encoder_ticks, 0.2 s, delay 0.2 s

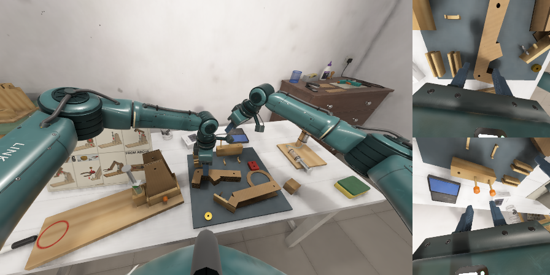R joints 78 30 -71 77 76 -71 3, 627 -111 168, 37 32 -87, -66 75 0, 37. L joints 98 8 -113 80 101 -70 -24, 482 1 78, 1 0 -100, -100 5 -1, 52. Torso joints 324. Base. Head 0 38. Camera 116 0 515, 79 0 -62, 0 -100 0
2939,2393,1244,2924,2909,1239,2079,37,3161,2144,764,2964,3199,1250,1772,52,324,0,0,2048,2048,2481

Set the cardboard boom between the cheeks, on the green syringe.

2923,2396,1242,2923,2902,1254,2074,37,3142,2142,758,2955,3186,1262,1770,52,324,0,0,2048,2049,2481
